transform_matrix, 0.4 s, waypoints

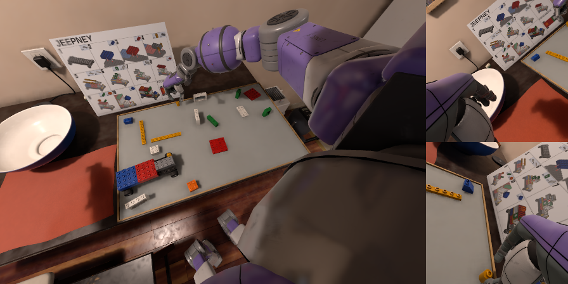R 629 -241 52, 0 0 -100, 80 60 0, 16, tips 15 25 125, 15 69 126, 7 43 74, -10 40 66. L 515 309 222, 0 0 -100, -87 50 0, 96, tips 15 12 123, 21 -106 124, 4 -106 125, -13 -107 122. Base. Head -41 61. Camera 139 -43 535, 37 -32 -87, -66 -75 0
right matrix: -0.605 0.797 -0.002 0.629 0.796 0.605 0.003 -0.241 0.003 0.000 -1.000 0.052; gripper: 0.016; thumb: 0.015 0.025 0.125; index: 0.015 0.069 0.126; middle: 0.007 0.043 0.074; ring: -0.010 0.040 0.066
left matrix: -0.500 -0.866 -0.001 0.515 -0.866 0.500 0.002 0.309 -0.001 0.002 -1.000 0.222; gripper: 0.096; thumb: 0.015 0.012 0.123; index: 0.021 -0.106 0.124; middle: 0.004 -0.106 0.125; ring: -0.013 -0.107 0.122
base: 0.000 0.000 0.000
head: -0.716 1.064

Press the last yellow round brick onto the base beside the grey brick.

right matrix: -0.604 0.797 0.004 0.628 0.797 0.604 0.002 -0.242 -0.001 0.005 -1.000 0.030; index: 0.015 0.068 0.126; middle: 0.007 0.044 0.073; ring: -0.010 0.041 0.065
